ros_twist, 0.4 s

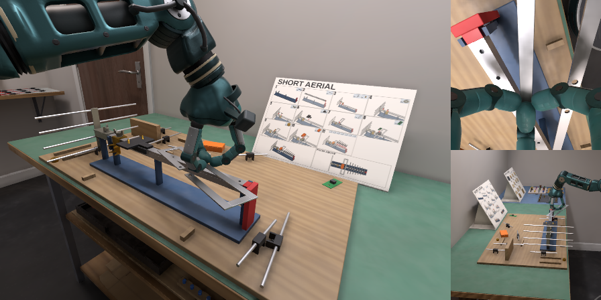R 557 -131 131, 2 10 -99, -62 78 6, 4, tips 0 -14 137, 14 8 137, 1 0 131. Base. Camera 266 -361 315, 78 50 -38, 56 -83 5

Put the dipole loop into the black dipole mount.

twist: {linear: {x: 0.029, y: 0.104, z: 0.010}, angular: {x: -0.07, y: 0.00, z: -0.66}}
gripper: {position: 0.000}
thumb: {thumb_x: 0.000, thumb_y: 0.000, thumb_z: 0.000}
index: {index_x: 0.000, index_y: 0.000, index_z: 0.000}
middle: {middle_x: 0.000, middle_y: 0.000, middle_z: 0.000}
cmd_vel: {linear: {x: 0.000, y: 0.000}, angular: {z: 0.000}}
